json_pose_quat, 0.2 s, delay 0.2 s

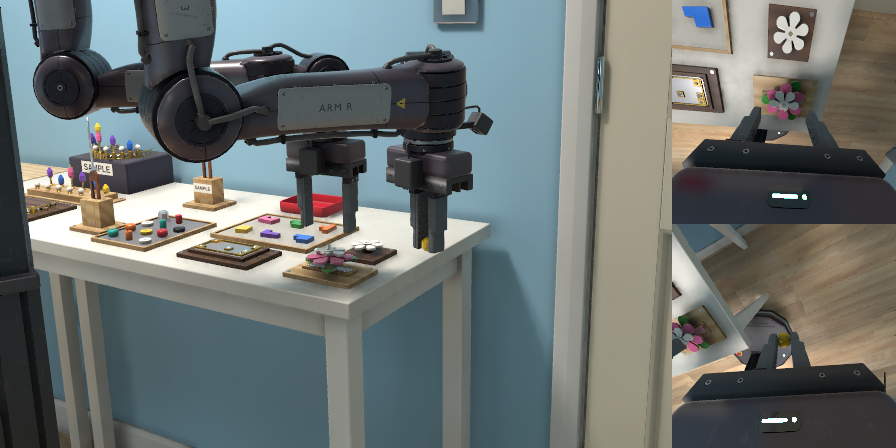R 414 -161 95, 0 0 -100, 14 -99 0, 18. L 376 36 86, 0 0 -100, 44 -90 0, 65. Base. Camera -215 -1021 410, 48 84 -26, 86 -50 -3
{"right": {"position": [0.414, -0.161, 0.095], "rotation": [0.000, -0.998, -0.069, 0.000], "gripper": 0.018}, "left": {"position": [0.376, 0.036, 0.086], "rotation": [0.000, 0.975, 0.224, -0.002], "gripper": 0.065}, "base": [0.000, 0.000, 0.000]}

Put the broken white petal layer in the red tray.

{"right": {"gripper": 0.000}, "left": {"position": [0.376, 0.036, 0.077], "rotation": [0.000, 0.976, 0.218, 0.002]}}
